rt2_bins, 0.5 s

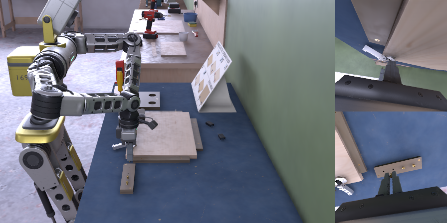R 352 -342 934, 0 -1 -100, -2 -100 1, 8. L 354 -106 895, 7 -85 -51, 100 8 0, 0. Base. Camera 419 -1593 1647, 5 92 -40, 100 -5 1

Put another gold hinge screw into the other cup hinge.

0 132 210 120 128 128 128 255 129 128 122 128 128 128 255 128 128 128
